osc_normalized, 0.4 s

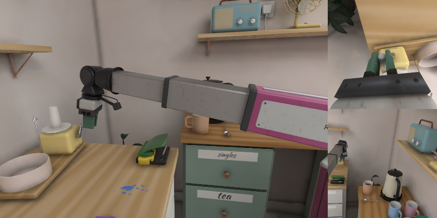R 452 -775 112, 17 -13 -98, 57 82 -1, 17. Camera 587 -75 342, -54 -80 -27, -82 57 -3

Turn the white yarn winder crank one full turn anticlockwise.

[0.103, 0.145, 0.042, 0.005, 0.004, 0.000, 0.64]
